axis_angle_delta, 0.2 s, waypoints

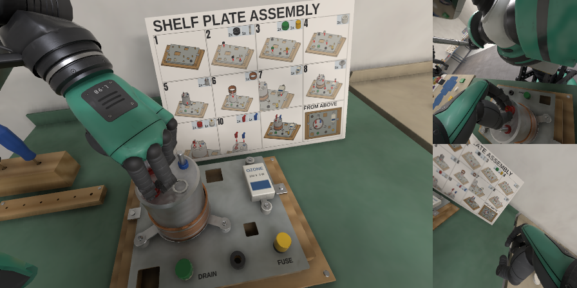R 427 -332 277, 0 0 -100, 94 34 1, 10, tips 18 29 107, 17 65 108, 6 44 74, -10 40 66, -22 39 59. L 278 161 208, 0 0 -100, 36 93 0, 8, tips 15 -33 125, 24 -57 126, 6 -56 125, -10 -43 56, -22 -42 51. Base. Head 16 34. Camera 178 24 417, 66 23 -72, 27 -96 -6

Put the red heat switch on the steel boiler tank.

right position: 0.0 0.0 0.0; gripper: 1.1; thumb: 0.0 0.0 0.0; index: 0.0 -0.1 0.0; middle: 0.0 0.0 0.0; ring: 0.0 0.0 0.0; little: 0.1 0.1 -0.1
left position: 0.0 0.0 -0.1; gripper: 1.0; thumb: 0.0 0.0 0.0; index: 0.0 -0.1 0.0; middle: 0.0 -0.1 0.0; ring: 0.0 0.0 0.0; little: 0.0 0.0 0.0
base: 0.0 0.0 0.0
head: 0.1 0.0
